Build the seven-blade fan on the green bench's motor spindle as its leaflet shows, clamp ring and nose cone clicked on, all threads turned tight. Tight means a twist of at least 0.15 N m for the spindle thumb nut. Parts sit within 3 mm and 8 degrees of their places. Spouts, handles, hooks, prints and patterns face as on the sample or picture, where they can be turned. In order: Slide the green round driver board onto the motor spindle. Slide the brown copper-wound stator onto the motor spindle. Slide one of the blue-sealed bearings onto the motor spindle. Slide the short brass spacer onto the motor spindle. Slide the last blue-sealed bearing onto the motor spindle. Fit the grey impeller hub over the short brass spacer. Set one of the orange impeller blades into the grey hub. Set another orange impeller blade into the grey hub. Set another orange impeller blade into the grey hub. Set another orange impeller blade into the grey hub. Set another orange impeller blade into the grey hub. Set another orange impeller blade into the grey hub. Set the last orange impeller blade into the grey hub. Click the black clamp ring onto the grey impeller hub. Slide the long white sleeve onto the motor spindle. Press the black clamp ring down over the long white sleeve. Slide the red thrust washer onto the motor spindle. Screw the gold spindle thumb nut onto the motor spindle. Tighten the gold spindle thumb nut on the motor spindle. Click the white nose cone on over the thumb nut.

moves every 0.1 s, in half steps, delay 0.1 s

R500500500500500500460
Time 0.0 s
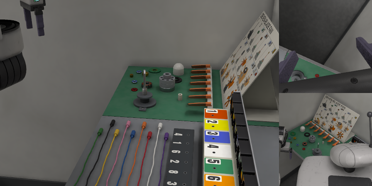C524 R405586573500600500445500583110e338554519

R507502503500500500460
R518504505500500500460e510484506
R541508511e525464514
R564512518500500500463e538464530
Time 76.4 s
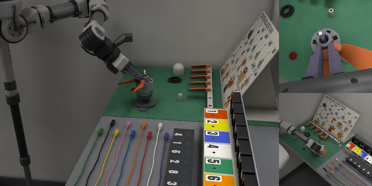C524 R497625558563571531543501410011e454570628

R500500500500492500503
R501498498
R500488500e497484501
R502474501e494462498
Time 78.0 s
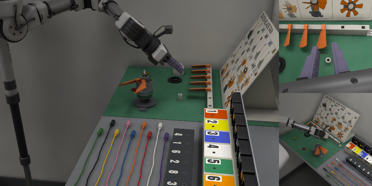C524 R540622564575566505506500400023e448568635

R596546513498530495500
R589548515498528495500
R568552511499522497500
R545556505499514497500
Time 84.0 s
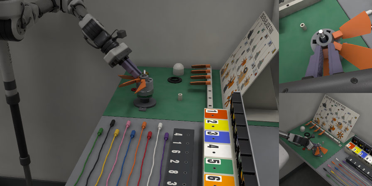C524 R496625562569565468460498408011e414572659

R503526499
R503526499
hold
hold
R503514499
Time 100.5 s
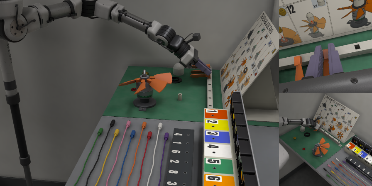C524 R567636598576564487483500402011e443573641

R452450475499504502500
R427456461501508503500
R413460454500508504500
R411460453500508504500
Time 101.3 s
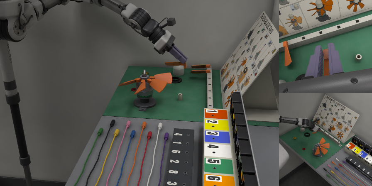C524 R536618582572567480473500404011e427557650

R409460452500508504500
R411460453500508504500e459484516
R411460453500508504500e462490515
R412462451500510504500e465488512
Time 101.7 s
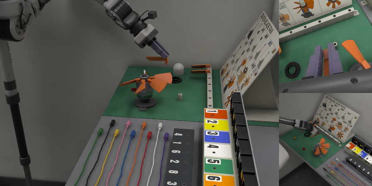C524 R518610573569569477468499405011e419553653

R412474451500510504500e473508513
R417492455500508504500e482520514
R433516463501506503500
R452534473
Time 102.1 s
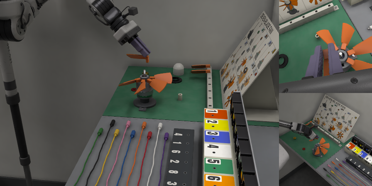C524 R501607564566570473463500407011e414554655

R470552484499504502500
R482556491
R491548495
R497534497
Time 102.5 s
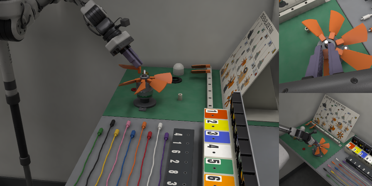C524 R497617562565571472461499408011e416561656

R498520499
hold
hold
hold
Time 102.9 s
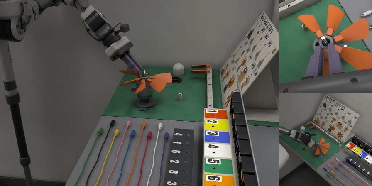C524 R497620562565571472461499408011e416563656

R501500498503500499500
R499502497506500496500
R499506497508500497500
R499508497506502496500
R498508499
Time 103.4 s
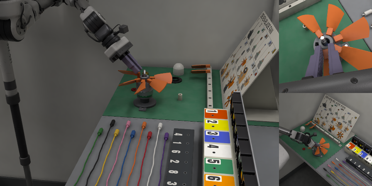C524 R496621561566570474461503408011e418563656

R497510501499500497500
R499510504494500498500
R499510502493500495500
hold
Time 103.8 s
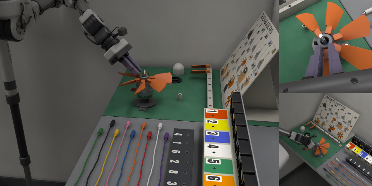C524 R496622562568568473461502408011e417567657

hold
hold
R499504502497502501500
R501508503496504500500
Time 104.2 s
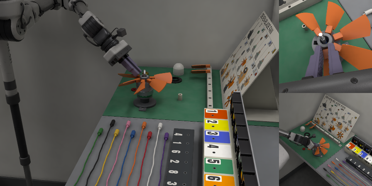C524 R496623561569567472461502408011e416568657

R501516503
R502522501498502499500
R503524499
R503526499
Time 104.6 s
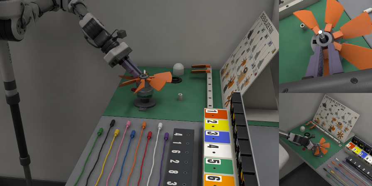C524 R496625562569566469459500409011e414571658

hold
R503528499
hold
hold
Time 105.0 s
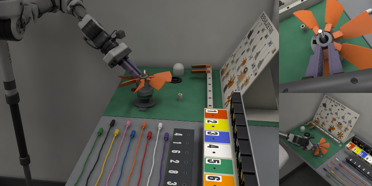C524 R496625562570564469459501409011e414572659

R504516500
R503508499
R503502499502496507500
R503500499500492506500
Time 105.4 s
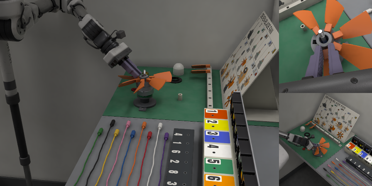C524 R496625562569565469459500409011e415570658

R501498496500482504500
R500498494500474504500
R501498492502468505500
R501498492502466505500
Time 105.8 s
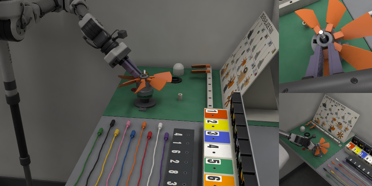C524 R496625561570568479472499404011e422571655

R501498492500464504500
R500498494501464503500
R500498494499462502500
R500498494500462500500
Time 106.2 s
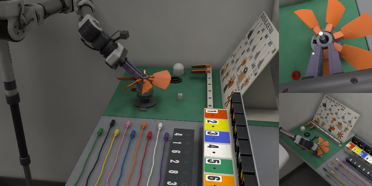C524 R496624560571571497496500400011e435571647

R501500492500462500500
R501500492500464500500
R501500492500462500500
R500500494500462500500
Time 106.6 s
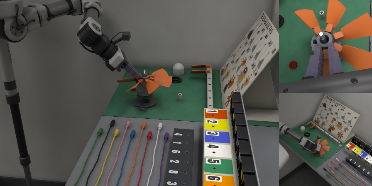C524 R496624559569571516522500403011e447572637

R502500494500466500500e544492446
R502500494500470500500e536470452
R501500496500478500500e524468464
R501500498500486500510e515472473
